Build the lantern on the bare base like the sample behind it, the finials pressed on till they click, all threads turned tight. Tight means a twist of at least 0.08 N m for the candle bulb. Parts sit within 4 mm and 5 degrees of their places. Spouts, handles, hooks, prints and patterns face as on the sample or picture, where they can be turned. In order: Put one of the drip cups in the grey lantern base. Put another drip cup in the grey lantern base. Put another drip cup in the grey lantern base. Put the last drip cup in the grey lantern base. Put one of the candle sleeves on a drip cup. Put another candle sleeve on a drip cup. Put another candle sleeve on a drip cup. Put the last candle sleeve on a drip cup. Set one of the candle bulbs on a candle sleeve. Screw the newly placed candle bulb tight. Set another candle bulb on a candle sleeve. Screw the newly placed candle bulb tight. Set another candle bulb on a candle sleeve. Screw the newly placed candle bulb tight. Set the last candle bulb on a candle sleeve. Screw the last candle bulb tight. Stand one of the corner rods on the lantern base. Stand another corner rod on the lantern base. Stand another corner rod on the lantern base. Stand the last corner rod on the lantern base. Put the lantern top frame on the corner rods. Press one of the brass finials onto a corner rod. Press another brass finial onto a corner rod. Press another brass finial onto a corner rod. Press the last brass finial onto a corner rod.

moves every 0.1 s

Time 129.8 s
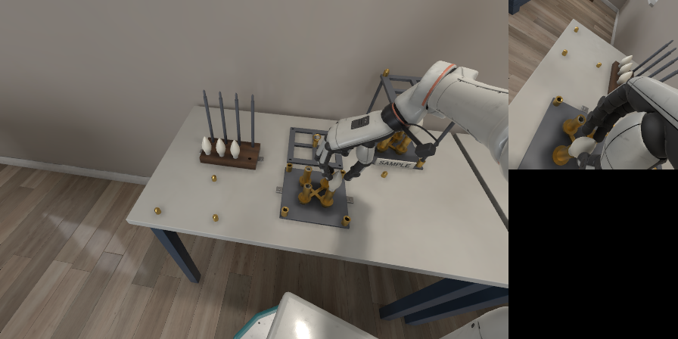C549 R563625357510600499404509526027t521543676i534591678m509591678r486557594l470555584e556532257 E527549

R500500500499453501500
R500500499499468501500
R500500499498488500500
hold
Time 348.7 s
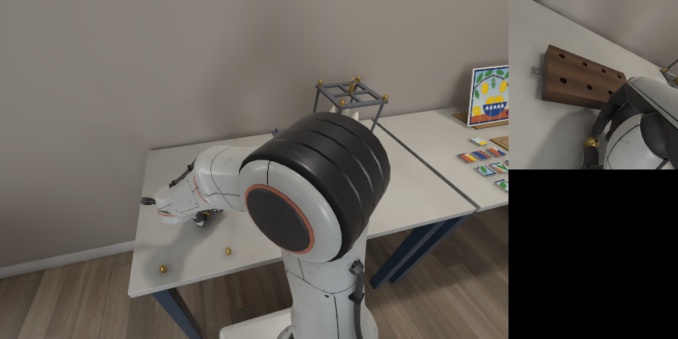C542 R463668376501600505527495596008t524546654i525589657m509562605r486557594l470555584e515536289 E486543

Ri501495500
Ri501495500
Rt500501500i500495500
Rt500503500i500494500
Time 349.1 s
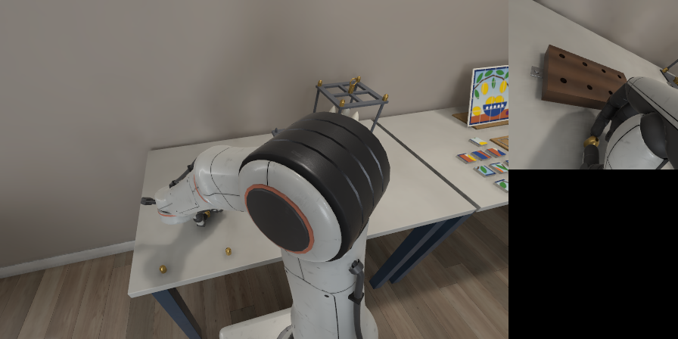C542 R463668376501600505527495596004t524547654i525584657m509562605r486557594l470555584e515536289 E486543

Rt500503500i500494499
Rt500500499i500498498
Rt501504498i501496497m500500497r500500497l500501498
R501499499t501507496i501493495m500500495r500500496l501500496
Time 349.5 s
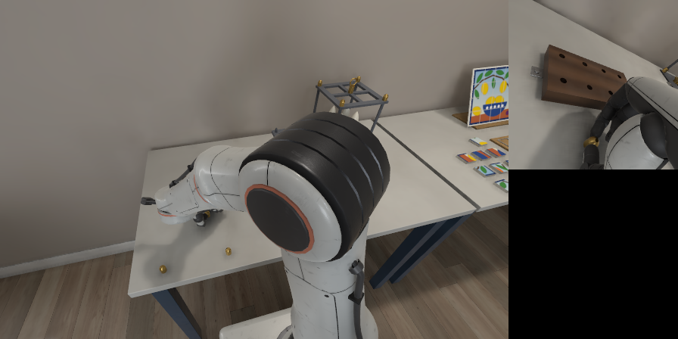C542 R463668376501600505527495596003t524548654i526582656m509562604r486557593l470555584e515536289 E486543

R501493500t501508496r500500496l501501496
R502484501t501509497i501492497m500500495r500500496l501501496
R507473505m500500496r500500496l501501496
R514465510m500500496r500501496
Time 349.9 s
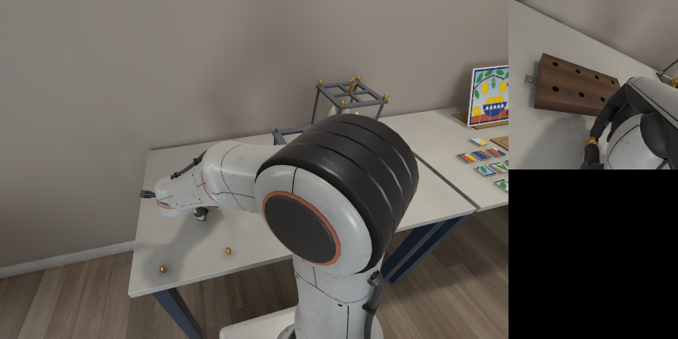C542 R465660378501600506527494596002t524549654i526581656m509562597r486557587l470557578e519535286 E486543

R524459519m500500496r500501496l500501497
R532458526m500500496r500501496l500501497
R534459531m500500496r500501496l500501497
R533460533m500501496r499501497l500501497
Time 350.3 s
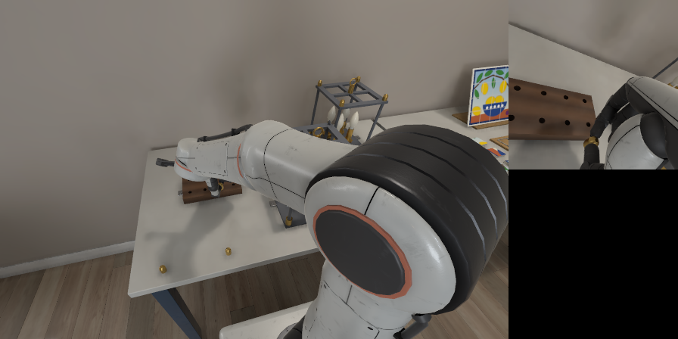C542 R477642390500600505527495596002t524549654i526581656m509562592r486558582l470558574e528533280 E486543

R531457535501501500500
R528456534501503500500m500502498r499502498l500501498
R526455533501507499500
R527456532500509499500
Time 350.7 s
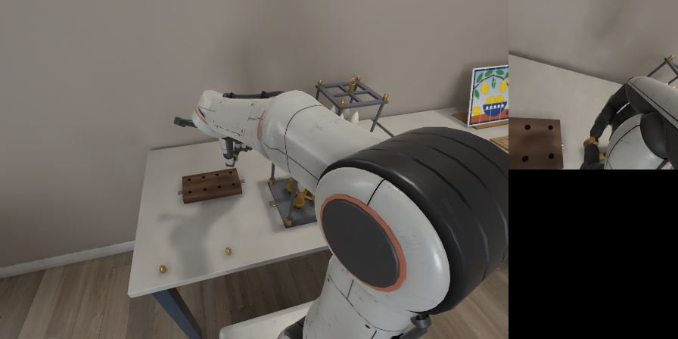C542 R490623405500600505534495594003t524549654i526581656m509564589r485560580l469559572e530533279 E486543

R531457530500511499500r500502499
R536460528501512499500
R542463525501513499500
R549468521501514499500
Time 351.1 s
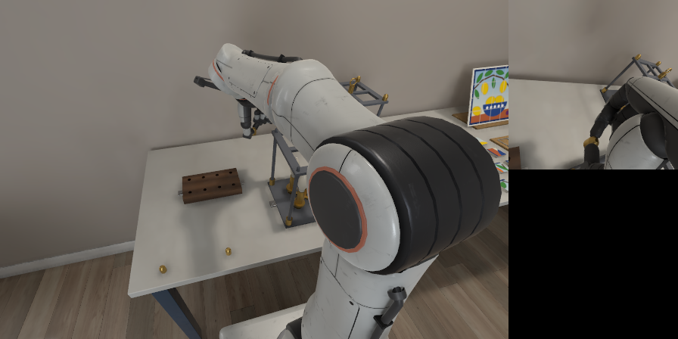C542 R506606416501600505550495586003t524549654i526581656m509564589r486561579l469559572e529534285 E486543

R553475517501515499500
R557480514501515499500
R558486510500514499500
R560488508500514499500
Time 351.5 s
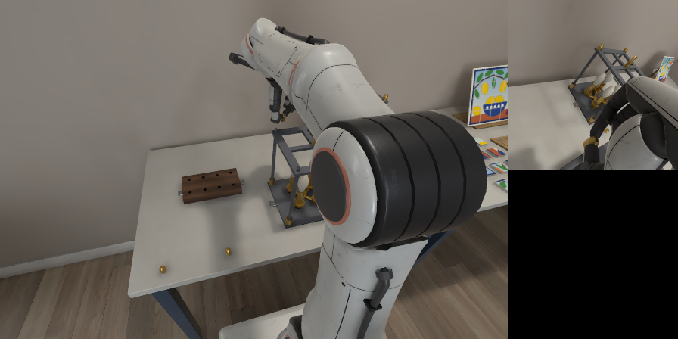C542 R531598422502600504568496574003t524549654i526581656m509564589r486561579l469559572e530535289 E486543

R561492506500514499500
R562495505501513498500
R560498504501511498500
R555500502500509498500
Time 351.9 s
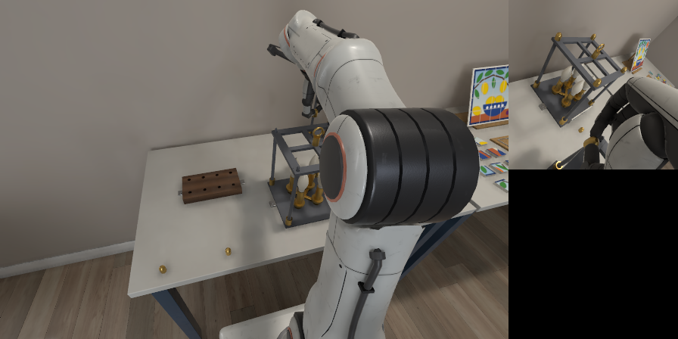C542 R557596424503600504579495561003t524549654i526581656m509564589r486561579l469559572e533535293 E486543

R543503501500506499500
R531506500501504499500
R515505500
R504501499500501498500
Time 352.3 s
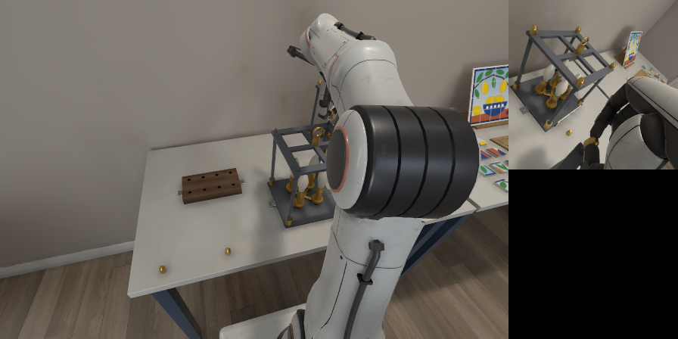C542 R568598424503600504582495557003t524549654i526581656m509564589r486561579l469559572e535536295 E486543

hold
hold
hold
hold
R499499499
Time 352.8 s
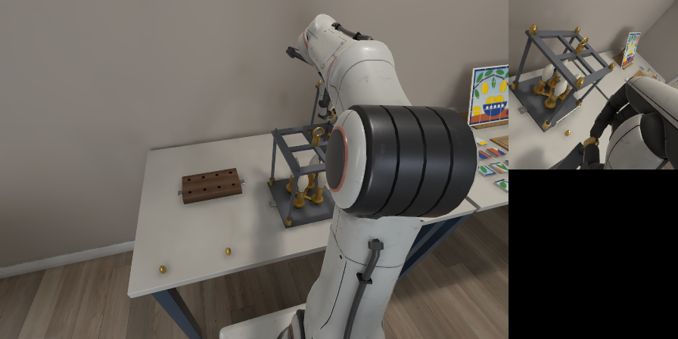C542 R568598424504600504582494556003t524549654i526581656m509564589r486561579l469559572e535536296 E486543

hold
R499499499
hold
hold
hold
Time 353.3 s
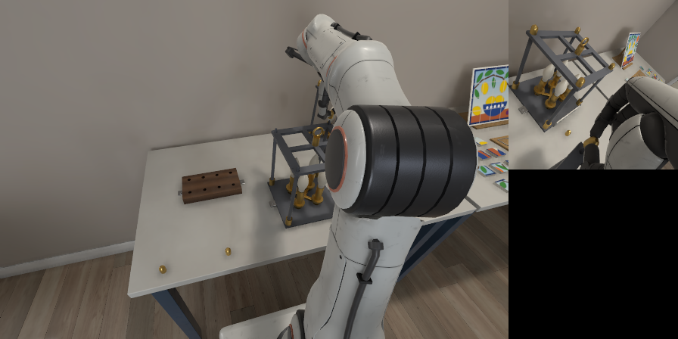C542 R568598424505600504582494556003t524549654i526581656m509564589r486561579l469559572e534536296 E486543

R501503498500500501500
R501506497499500501500
R501505497
R500502498t502509496i501493497
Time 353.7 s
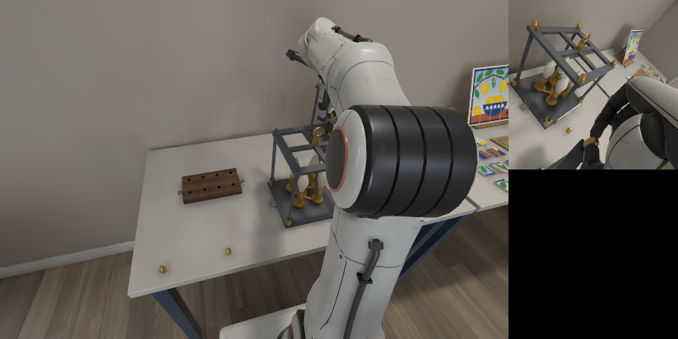C542 R568600424504600503583495556003t524549654i526581656m509564589r486561579l469559572e535536296 E486543

R500502499
R500505499
R500509499
R500510499
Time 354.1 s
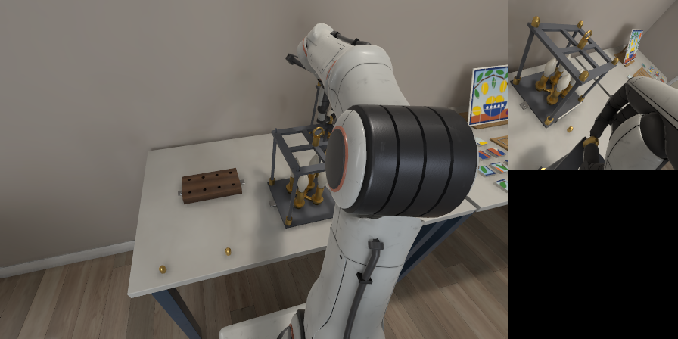C542 R568603424504600503582495556003t525549654i526582657m509564589r486561579l469559572e535536296 E486543

R500507499
hold
hold
R500501499t502515493i502487494m500500501r500499501l501500502
R500501500t503523488i504479488
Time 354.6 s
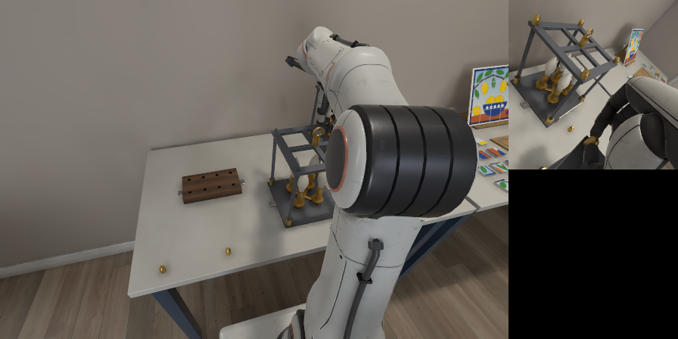C542 R568604424504600503582495556003t524549654i526582657m509564589r486561579l469559572e535536296 E486543

R500502500t504525486i505477486l500500501
R500504499t505527486i505476486m500500499r500501499
R500507499l500500499
R500510499
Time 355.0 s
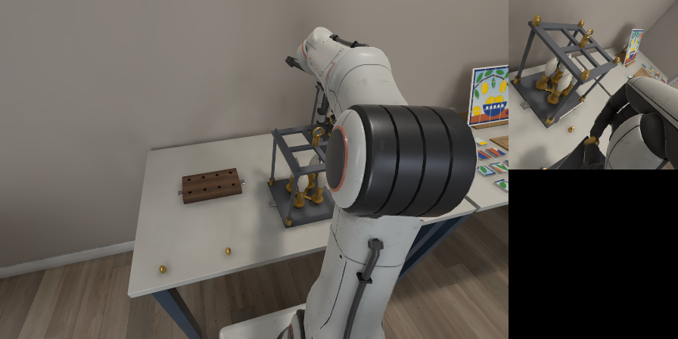C542 R568604424504600503582495556002t524549654i526581656m509564590r486561580l469559573e535536296 E486543

R500513499
R500516499t504526487i505475485
R500518499
R500519499
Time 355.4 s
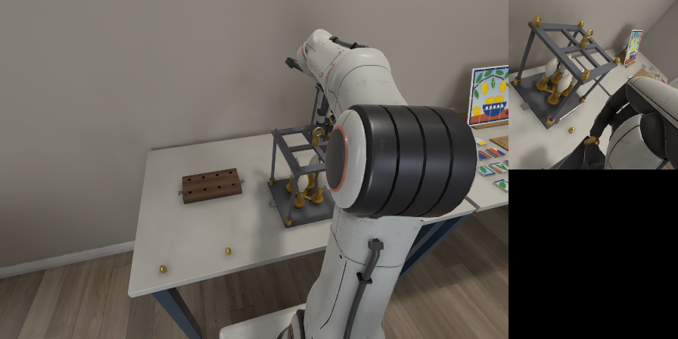C542 R568605425504600505582494556002t524549653i526581656m509564589r486561580l469559572e535536296 E486543

R500520499
R500519499
R500514498
R500509498
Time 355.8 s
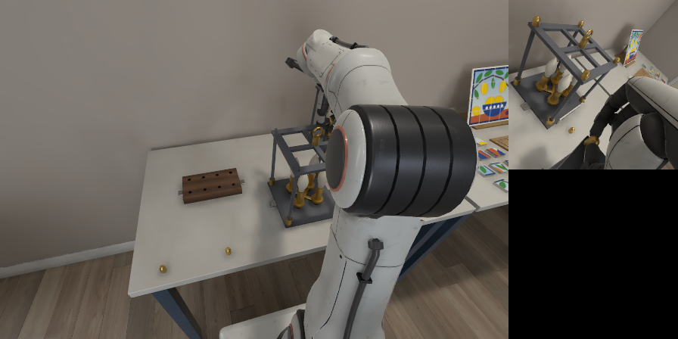C542 R568605425504600504582494556002t524549653i527581656m509564589r486561580l469559572e535536296 E486543

R500505499
R500502500
hold
R500502499
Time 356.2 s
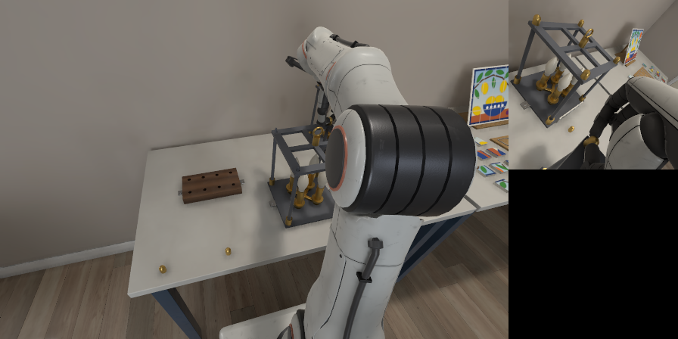C542 R568604424504600503583495556002t524549654i527581657m509564589r486561580l469559572e535536296 E486543

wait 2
Rt503520491i503481489
Rt501507497i501493497
Rt500499500i500501500
Rt500498500
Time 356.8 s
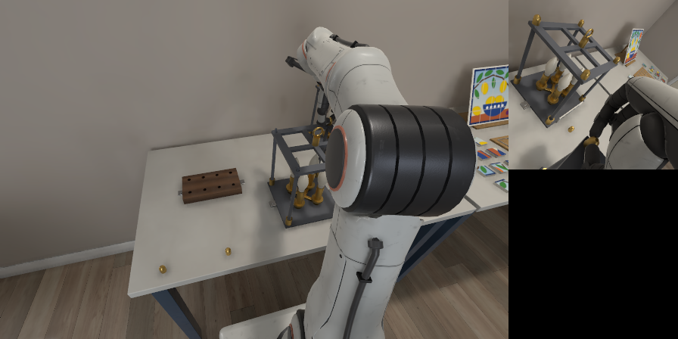C542 R568605424504600503582495556004t523548654i527582657m509564589r486561580l469559572e535536296 E486543

Ri500502500
Rt501498500i500502500
Rt501494500i499507500m500499502r500499502l500499502
Rt501490502i498511500m500499508r500500505
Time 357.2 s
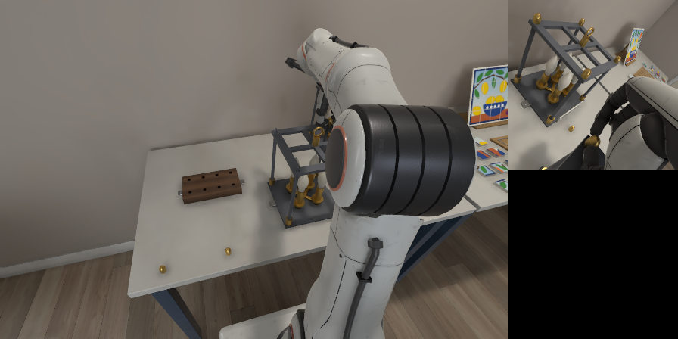C542 R568605424504600503582495556008t524545654i526585657m509564590r486561580l468559573e535536296 E486543

Rt500493501i498508500m500497511r500497508l501498507
Rt500499500i499503500m500498510r500499504l501499504
Rm500500508r500496506l502497505
Rr500497505l501498504
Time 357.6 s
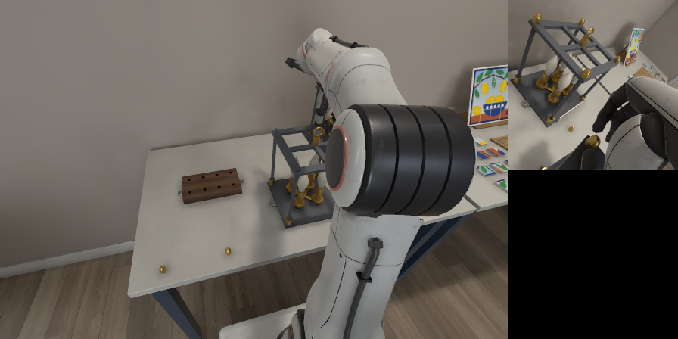C542 R568605424504600503582495556016t524540654i525593657m509561603r486557589l470555580e535536296 E486543

R500497499m500501503l501498504
R500487499r500500503
R499477498r500501502l500500502
R490476491l500501502
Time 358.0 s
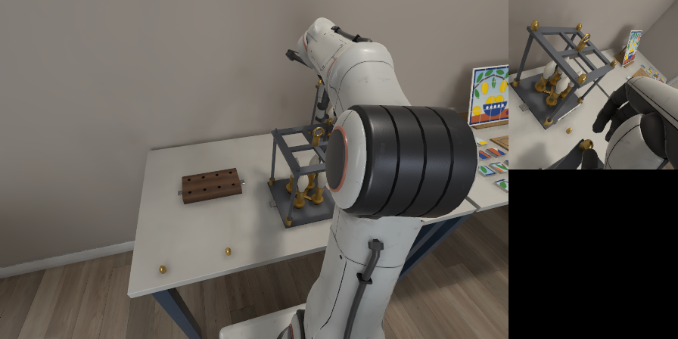C542 R567599423504600503583495556015t524541654i525593657m509562605r486556593l470554583e535536296 E486543

R478482482
R466486473
R456489466
R452494461500501500500
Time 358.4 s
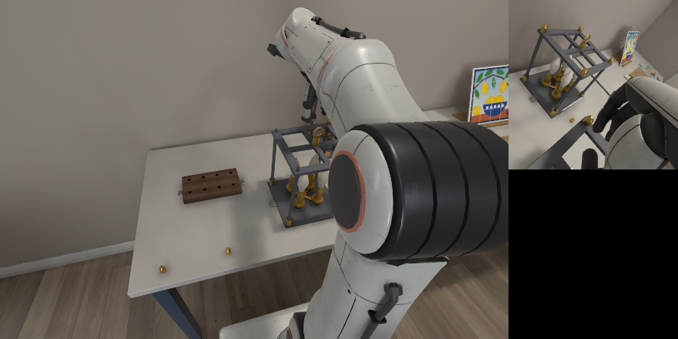C542 R554594414504600504583495556015t524541654i525593657m509562605r486557594l470555584e532534285 E486543

R451498459499502500500
R452503459499502501500
R453508459498502501500
R454515458498502501500
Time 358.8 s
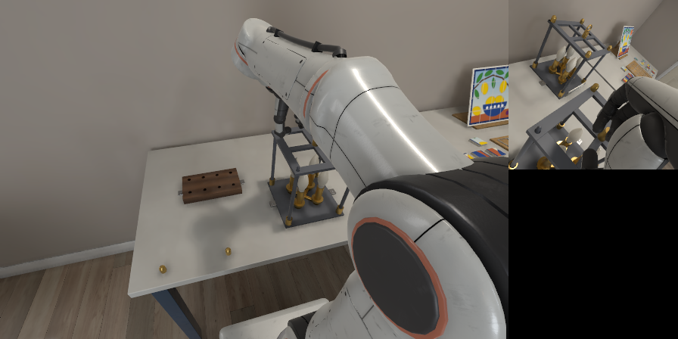C542 R533595396505600505584493553015t524541654i525593657m509562605r486557594l470555584e533533272 E486543

R456520459498503501500
R459525459499503501500
R460530459499503501500
R463534460498503502500
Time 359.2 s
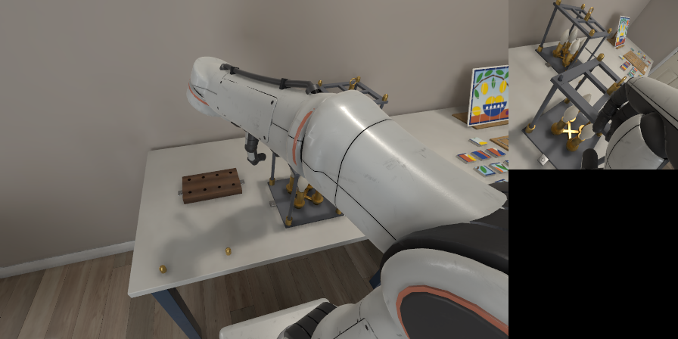C542 R513607377505600506587493549015t524541654i525593657m509562605r486557594l470555584e537533266 E486543

R465537460498503502500
R468539461498503501500
R470541462498502501500
R471544462498502501500
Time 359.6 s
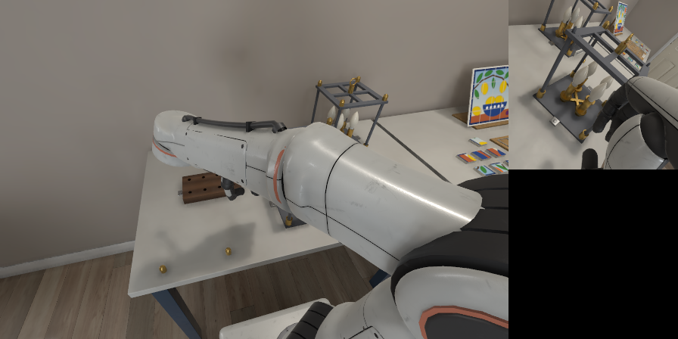C542 R499624360505600505589493546015t524541654i525593657m509562605r486557594l470555584e539533267 E486543

R473544463499503501500
R474547463499503501500
R477548465498502502500
R480548469498502502500
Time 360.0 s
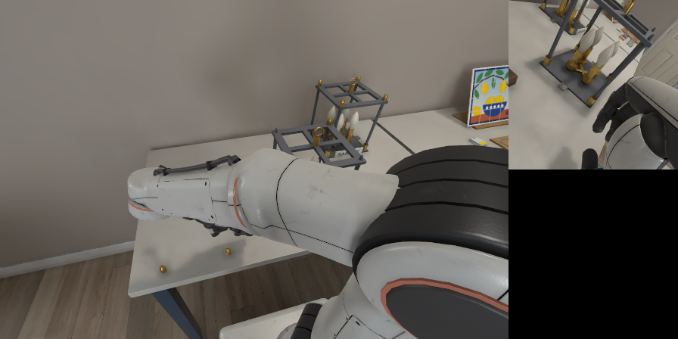C542 R488644345505600505590493542015t524541654i525593657m509562605r486557594l470555584e534533272 E486543

R484547474
R489541482499501501500
R495530490
R499517495
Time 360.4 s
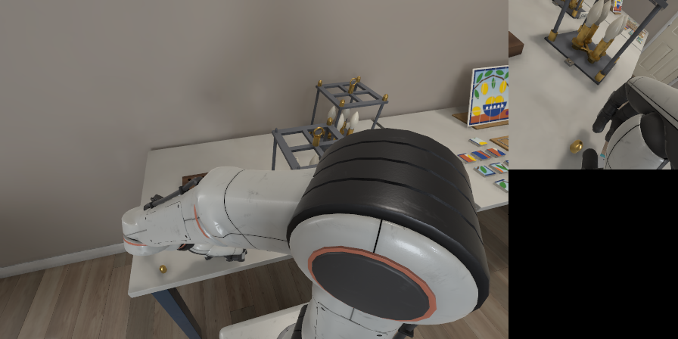C542 R484659338505600505591493541015t524541654i525593657m509562605r486557594l470555584e524534278 E486543

R501505499
R501500500
R501500500499501501500
hold
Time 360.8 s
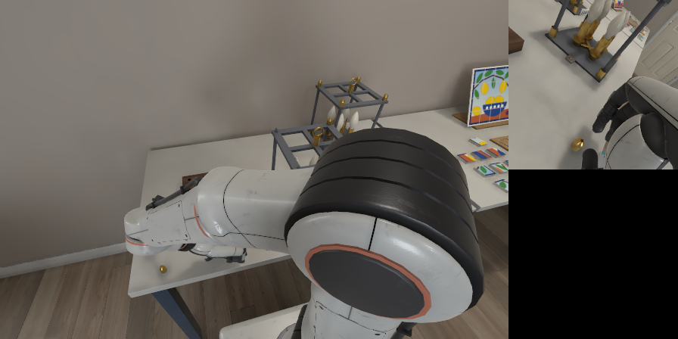C542 R484660338504600504591495540015t524541654i525593657m509562605r486557594l470555584e524534278 E486543

hold
hold
hold
R501500501
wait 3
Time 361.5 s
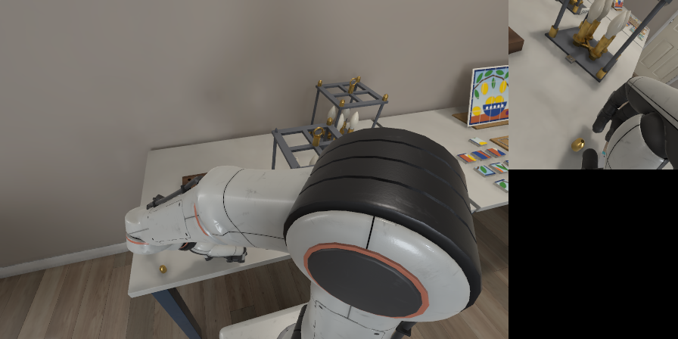C542 R484660339504600504591495540015t524541654i525593657m509562605r486557594l470555584e524534278 E486543

R502506505500499500500
R503514510
R503518508
R501516503
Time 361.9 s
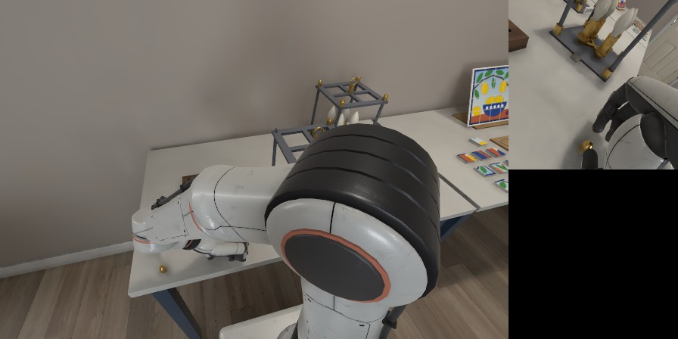C542 R484664341504600504591495541015t524541654i525593657m509562605r486557594l470555584e520534281 E486543

R501509500500500500500
R501503499
hold
hold
R501500500t500502500i500497500
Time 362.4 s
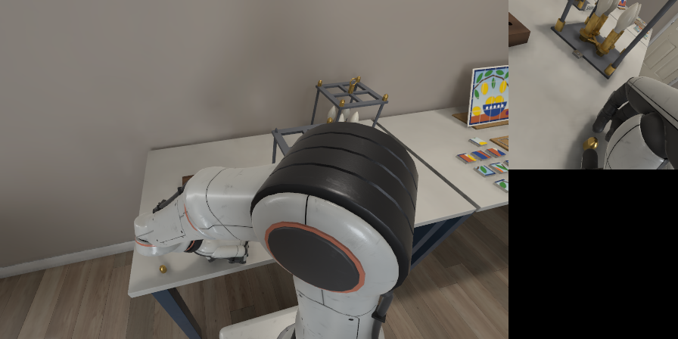C542 R484668341504600504591495541015t524541654i525593657m509562605r486557594l470555584e518535282 E486543

Rt500504500i500495500
Rt500504500i500495500
R501500500t500503500i500495500
Rt500502500i501495500
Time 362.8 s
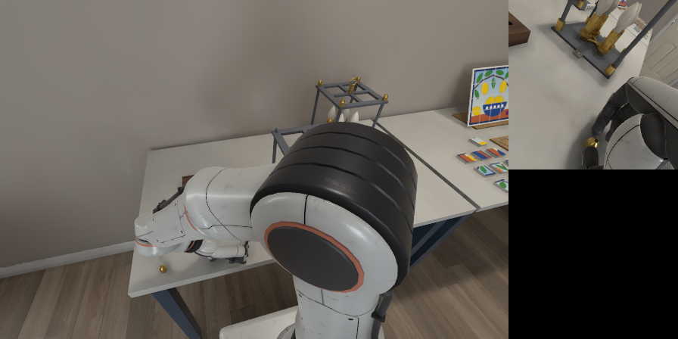C542 R484668341504600504591495541008t524545655i525587657m509562605r486557594l470555584e518535282 E486543

Rt500502500i501495500
Rt500503500i501494500
Rt500503500i500495500
Rt500499500i500499500
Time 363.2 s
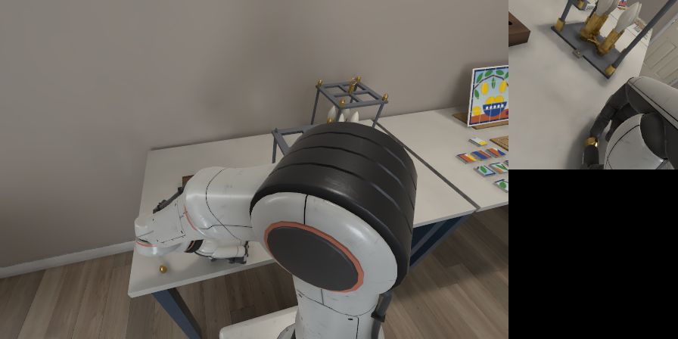C542 R484668341504600504591495541004t524547655i526582658m509562605r486557594l470555584e518535282 E486543

Rt500502499i500497498m500500499r500500499
Rt501506497i501494496m500500496r500500496l501501497
Rt501509496i501492495m500500495l501501496
R501498500m500500495r500500496
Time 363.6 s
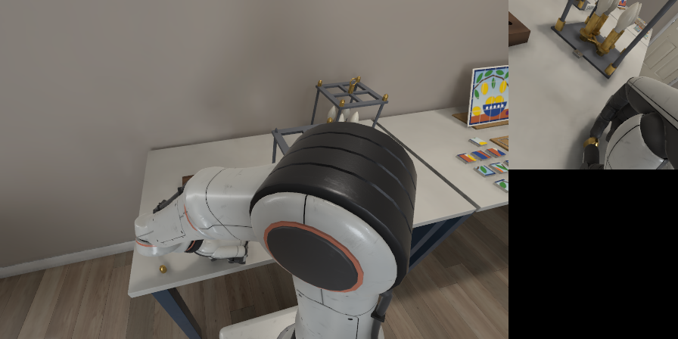C542 R484668341504600504591495541002t524548654i526581656m509562601r486557590l470556581e518535282 E486543

R501492500t501509497i501492497m500500496r500500496l501501496
R501483501m500500496r500500496
R502471506m500500496r500501496l501501497
R504460511m500500496r499501496l500501497
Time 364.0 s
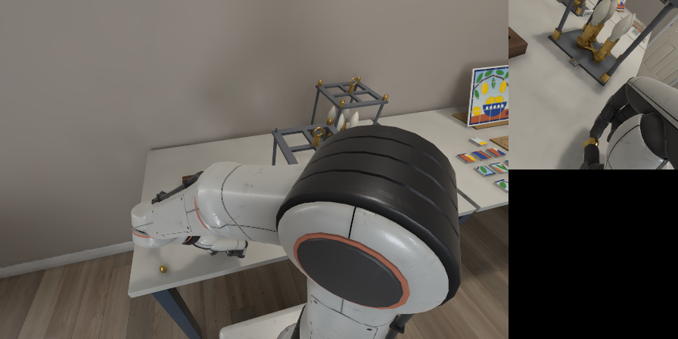C542 R485661342504600504591495541002t524548654i526580657m509562596r486557586l470557578e523534280 E486543

R506449516m500500496r499501496l500501497
R509443520m500500496r499501496l500501497
R512442525
R514446529m500501497r500502498l500501498
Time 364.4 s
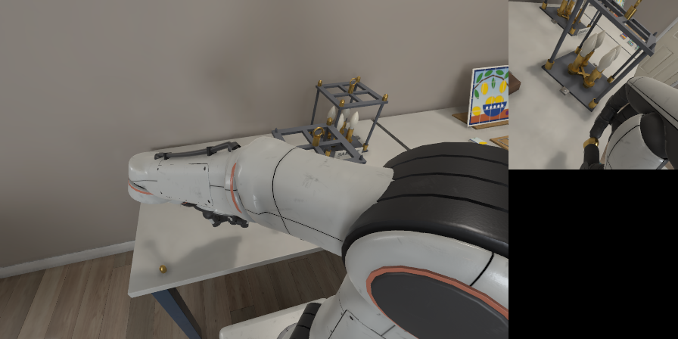C542 R488638351503600503591495541002t524548654i526580657m509562591r486558581l469559574e533533273 E486543

R517449535
R520453539
R523458543m500501499r499502499
R526463547
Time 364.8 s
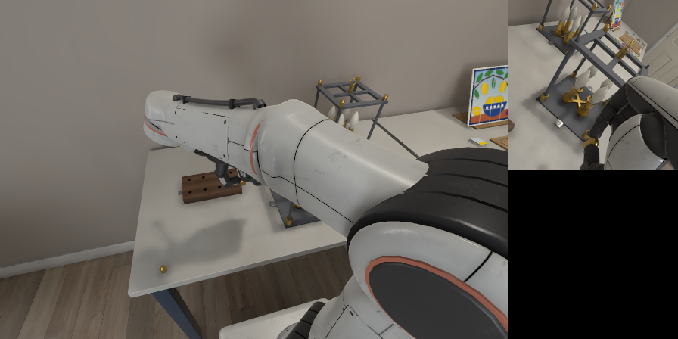C542 R497615370503600503591496541003t524548654i526580657m509564589r486560580l469559573e534533272 E486543

R528468550
R529472551
R529475552
R530478553
